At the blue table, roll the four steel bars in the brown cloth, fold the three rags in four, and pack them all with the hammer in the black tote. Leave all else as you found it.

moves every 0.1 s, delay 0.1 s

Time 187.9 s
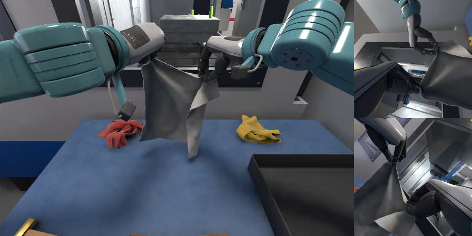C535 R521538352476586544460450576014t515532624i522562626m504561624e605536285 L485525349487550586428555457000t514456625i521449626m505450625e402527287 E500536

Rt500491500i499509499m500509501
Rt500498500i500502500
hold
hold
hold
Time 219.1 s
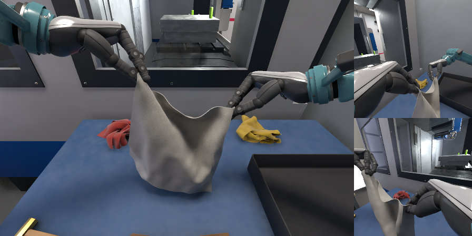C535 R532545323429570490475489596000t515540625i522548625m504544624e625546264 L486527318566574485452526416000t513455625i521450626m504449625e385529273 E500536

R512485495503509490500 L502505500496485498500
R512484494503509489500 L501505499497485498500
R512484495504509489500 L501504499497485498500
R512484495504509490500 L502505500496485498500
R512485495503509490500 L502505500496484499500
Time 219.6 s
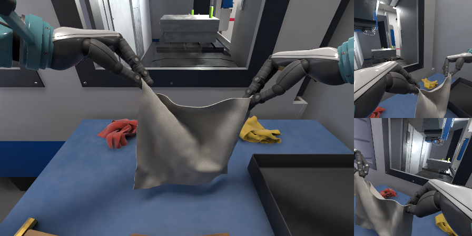C535 R539537320443582506490486599000t515540625i522549625m504544624e626538264 L487529319571571499478521405000t513455625i521450626m504449625e383526270 E500536

R511486495502508490500 L502504500497485499500
R509488496502507492500 L501503500498488498500
R507491497502506494500 L501503500498491498500
R505493498502504495500 L501503500498493499500
R503495498501502496500 L501502500499495500500
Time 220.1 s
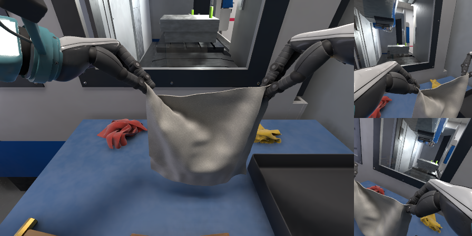C535 R545531319456589515500483599000t516540625i522549625m504544624e624532265 L488531319571569511498517402000t513455625i521450626m504449625e385524271 E500536

hold
hold
hold
hold
hold
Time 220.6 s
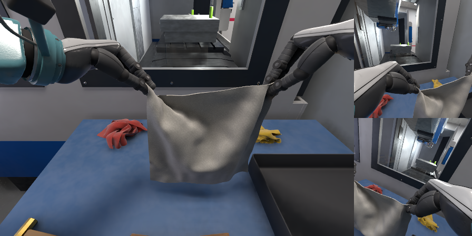C535 R545531318458589515500483599000t516540625i522549625m504544624e624532265 L488531319571569512500517402000t513455625i521450626m504449625e385523272 E500536

hold
hold
hold
R501500500500501500500
hold
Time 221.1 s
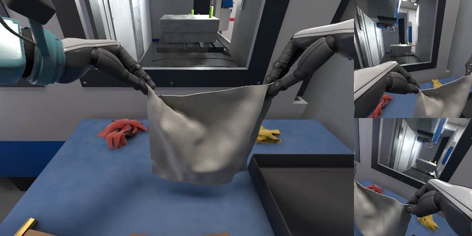C535 R545531319458589516500483599000t516540625i522549625m504544624e624532265 L488531319571569512500517402000t513455625i521450626m504449625e385523272 E500536

R500500500
Re502497497
hold
hold
L500500500
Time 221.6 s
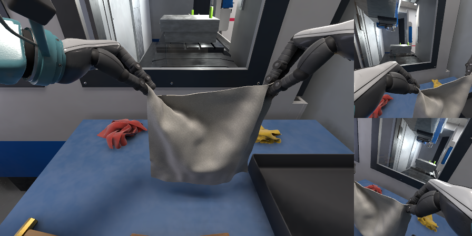C535 R545531319458589516501483599000t516540625i522549625m504544624e624531265 L488531319571569512500517402000t513455625i521450626m504449625e385523272 E500536

hold
hold
hold
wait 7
R500500502 L500500501501501501500
R500501504 L500501504502503502500
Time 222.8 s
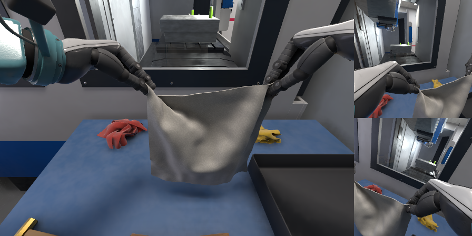C535 R545531319458589516501483599000t516540625i522549625m504544624e624531265 L488531319571569512500518402000t513455625i521450626m504449625e385523272 E500536

R500501506 L499501506504506503500
R500501508500500499500 L499501508505508503500
R499501510499500498500 L498501510507509504500
R499502512499500498500 L498501513508510505500
R500502513 L498501513509512506500
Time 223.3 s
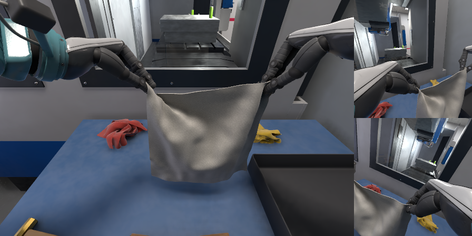C535 R545532323459590515500484599000t516540625i522549625m504544624e622531268 L487532323568573510486526405000t513455625i521450626m504449625e385526272 E500536

R500503513499501498500 L499502513509512506500e501500501
R500502513 L499502512509512506500e501502502
R500501513500500498500 L499501513509512506500e502504504
R499502513500500498500 L499501513509512506500e504505506
R499502513499501498500 L499501512509512506500e504505506
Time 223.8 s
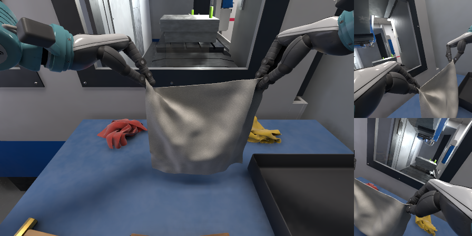C535 R545533330462592514500485599000t516540625i522549625m504544624e619531271 L487533330561579508462538416000t512455625i521450626m504448625e386527274 E500536

R500503512 L499503512509512506500e505505507
R500502513500500499500 L498502513509512506500
R500501513500500498500 L498502513509512506500
R499501512499501498500 L499501512510512506500
R499502512499501498500 L499502512510512506500
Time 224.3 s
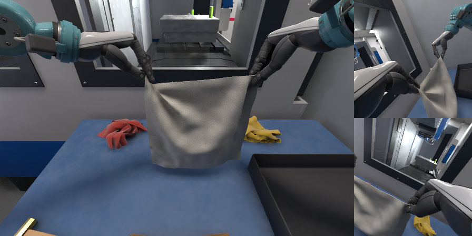C535 R545534336465593513500486599000t516540625i522549625m504544624e616530275 L486534336554583508441545433000t512455625i521450626m504448625e390530278 E500536

R500502513 L499502512509512506500
R500502513499500499500 L499502512509512506500
R500502513499500498500 L499502512509512506500
R500502513 L498502513509512506500
R500501513500501498500 L498501513509512506500
